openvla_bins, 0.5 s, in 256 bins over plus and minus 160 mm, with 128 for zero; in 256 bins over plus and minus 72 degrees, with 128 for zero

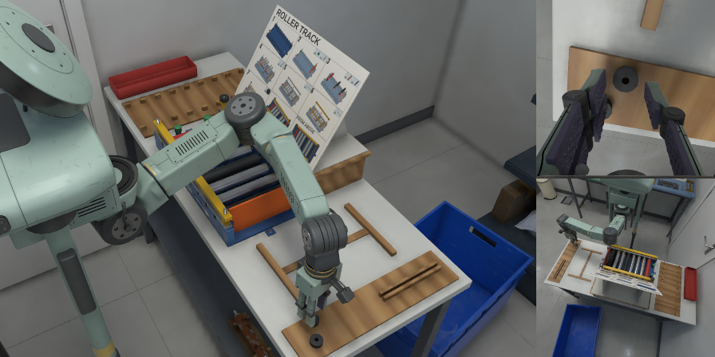R 100 284 1176, -2 73 68, 73 -46 51, 37. Base. Camera 1076, 1 -73 -68

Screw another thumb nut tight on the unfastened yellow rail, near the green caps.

128 138 138 128 128 128 79 128 128 128
